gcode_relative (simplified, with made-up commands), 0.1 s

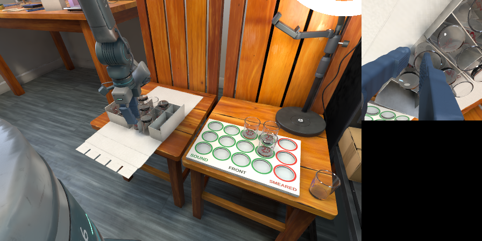R 321 457 486, 5 8 -100, 53 84 9, 22. Base. Camera 249 -139 901, 31 72 -62, 90 -44 -7

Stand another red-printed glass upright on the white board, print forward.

G91 G1 X-1.6 Y-1.9 Z-0.6
